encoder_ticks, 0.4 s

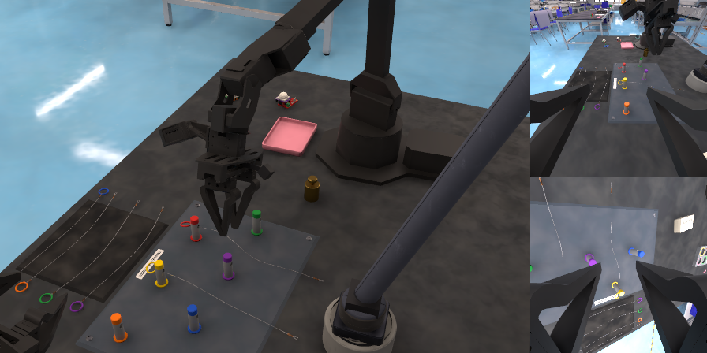R joints 65 6 104 16 48 62, 210 -44 129, -3 43 -90, 9 90 43, 40. L joints 17 4 120 79 70 56, 357 183 180, -9 -93 -34, -99 12 -6, 66. Camera -17 511 677, 23 -76 -61, -96 -30 0
2791,2117,3234,2230,2594,2749,40,2242,2099,3412,2947,2840,2682,66

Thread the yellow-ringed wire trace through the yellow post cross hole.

done
